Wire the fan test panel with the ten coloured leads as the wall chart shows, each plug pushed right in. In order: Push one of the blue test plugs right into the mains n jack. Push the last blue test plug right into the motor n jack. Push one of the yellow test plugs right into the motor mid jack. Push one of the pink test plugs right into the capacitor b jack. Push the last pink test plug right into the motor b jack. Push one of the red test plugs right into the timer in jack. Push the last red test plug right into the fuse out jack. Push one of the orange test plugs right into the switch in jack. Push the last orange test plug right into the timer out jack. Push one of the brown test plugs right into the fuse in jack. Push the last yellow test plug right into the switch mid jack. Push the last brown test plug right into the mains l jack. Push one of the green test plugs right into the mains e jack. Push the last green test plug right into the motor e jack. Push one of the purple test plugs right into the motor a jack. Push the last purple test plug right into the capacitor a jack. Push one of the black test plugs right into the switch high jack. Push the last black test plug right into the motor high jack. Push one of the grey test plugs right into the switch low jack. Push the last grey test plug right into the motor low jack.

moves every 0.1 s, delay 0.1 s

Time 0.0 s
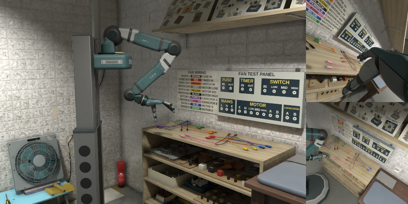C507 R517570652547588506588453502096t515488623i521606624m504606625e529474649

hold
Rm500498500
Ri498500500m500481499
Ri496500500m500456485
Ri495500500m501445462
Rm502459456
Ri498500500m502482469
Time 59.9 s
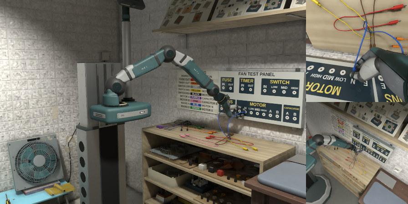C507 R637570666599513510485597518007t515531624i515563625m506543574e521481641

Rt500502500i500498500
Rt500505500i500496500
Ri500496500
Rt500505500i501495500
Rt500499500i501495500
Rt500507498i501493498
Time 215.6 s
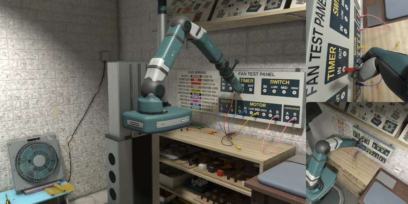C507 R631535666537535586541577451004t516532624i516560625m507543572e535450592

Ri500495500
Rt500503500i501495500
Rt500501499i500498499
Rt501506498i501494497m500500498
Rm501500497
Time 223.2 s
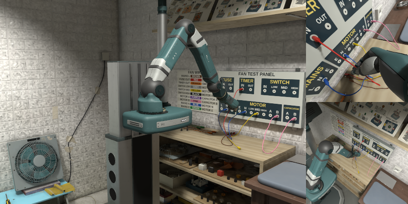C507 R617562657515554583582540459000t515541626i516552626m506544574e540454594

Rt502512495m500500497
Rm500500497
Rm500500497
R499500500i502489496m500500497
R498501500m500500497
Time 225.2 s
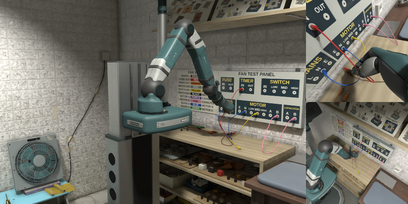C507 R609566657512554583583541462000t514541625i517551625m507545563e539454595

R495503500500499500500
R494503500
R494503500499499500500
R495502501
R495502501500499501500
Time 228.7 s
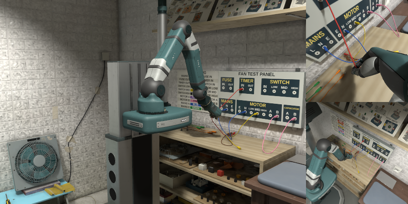C507 R590575660500559581586541470000t514541625i517551625m507545563e536454600

hold
hold
B499500500
B490500499
B476500498
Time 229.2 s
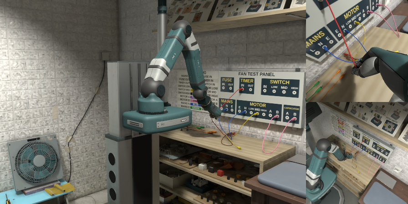C507 R590575660500559581586541470000t514541625i517551625m507545563e536454600

B461500496
B450500495
B444500494
B445500494
B451500495
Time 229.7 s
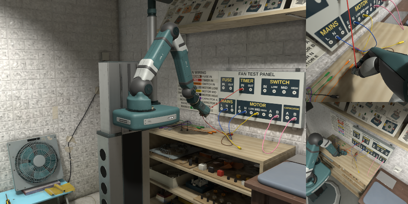C507 R576575677501559581586541469000t514542625i517551626m507545563e523454615

B462500496
B476500497
hold
hold
hold
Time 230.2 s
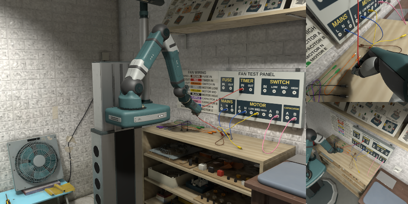C507 R567575687502559581585541468000t514542624i517551626m507545563e512454628

hold
hold
hold
hold
hold
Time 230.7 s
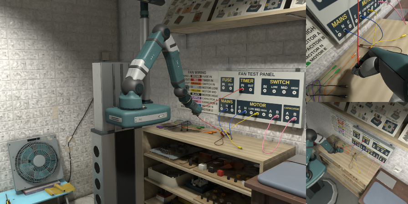C507 R567575687502559581585541468000t514542624i517551626m507545563e512454628

hold
hold
hold
hold
hold
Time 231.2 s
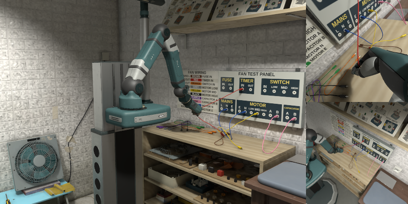C507 R567575687502559581585541468000t514542624i517551626m507545563e512454628

hold
hold
hold
hold
hold
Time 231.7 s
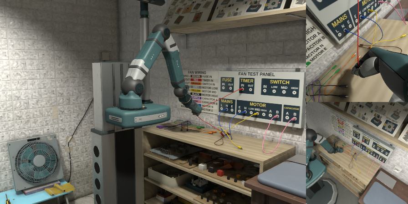C507 R567575687502559581585541468000t514542624i517551626m507545563e512454628

hold
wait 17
R493505502499498501500
R486511504497497502500
R483515504496496503500
R483517503496496503500
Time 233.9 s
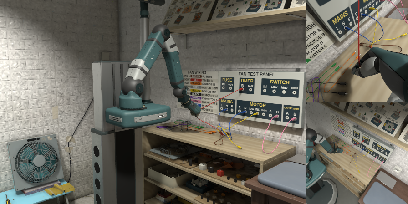C507 R565577688499560580586542469000t514542624i517551626m507545563e512455629

R484519501496497503500
R485522499497497503500
R487525497497498502500
R488527496497498502500
R490525495497499502500
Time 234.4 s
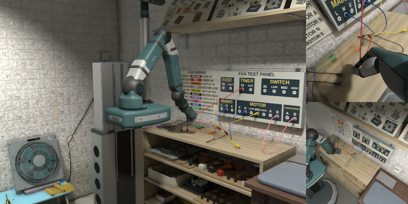C507 R558586688492565576585544472000t514542624i517552626m507545563e514459634

R495518496498500502500
R498510497499500501500
hold
R500500499t501508498i501492498m500501499
Rt501504499i501496499m500500502
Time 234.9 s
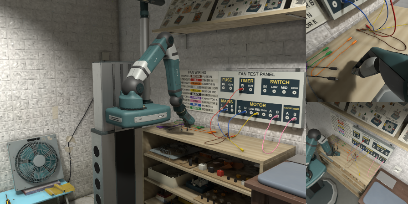C507 R554595687489567573584545471000t514542624i517551626m507545563e517463638

Rt501504499i501497499m500499504
Rt501503498i500499499m500499506
Ri500498499m500499505
Rt501502499i500501500m500499505
R500500501m500500504
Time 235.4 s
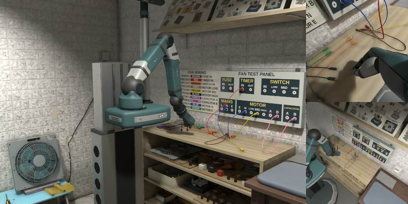C507 R554595687489567573584545471000t514539625i517550625m507544568e517463638

Rt501504499i500501500m500500503
Ri500502500m500500502
hold
hold
Rm500500501
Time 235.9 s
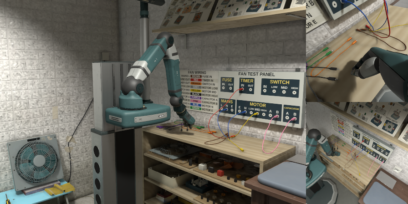C507 R555595687489567573584545471000t514539625i518550625m506543573e517463638

hold
Rt500504499
hold
Rt500503499
hold
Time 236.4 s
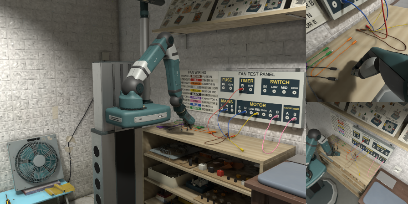C507 R555595687489567573584545471000t514539625i518550625m506543573e517463638

hold
hold
hold
hold
hold
hold
hold
hold
hold
hold
hold
hold
hold
hold
hold
hold
hold
hold
hold
hold
hold
Ri500503500
hold
hold
hold
hold
Rm500500499
hold
hold
hold
hold
hold
hold
hold
hold
hold
hold
hold
hold
hold
Ri500502500
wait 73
R501489496500501500500t501501499i500504501
R503478492501503500500t500492500i499513502m500500501
R505467488502505500500t500482500i498524502m500500502
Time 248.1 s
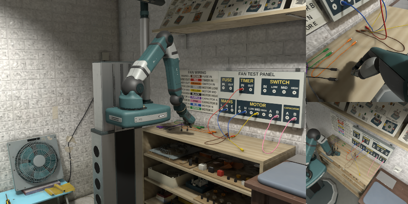C507 R555591686490567574584545471000t514538624i518551625m506543573e517462637

R507460485502506500500t500480500i498523500
R509455482502507500500i498516498
R510455479503508500500
R514461474504511500500t500498500
R520469468504514500500t501500500i500500499
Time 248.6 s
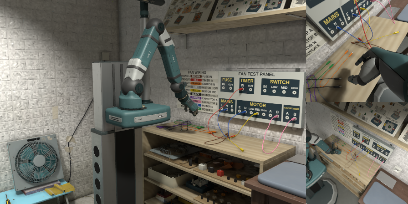C507 R560569677500563578580547462026t514518624i515575626m506543574e504448621

R524477463505515500500i500499500
R527484460505517500500
R530490459505517499500t500501500
R532493461505516498500
R535499465505515498500t500501500
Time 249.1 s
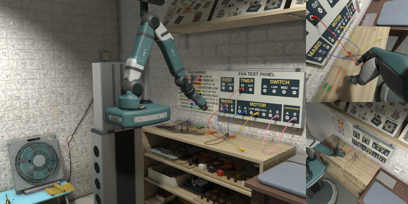C507 R574559657524555580566551445025t515518624i515575626m506543574e498443609

R536503471504513498500
R532506478503509497500
R524506484502506497500
R513503490501504499500
hold
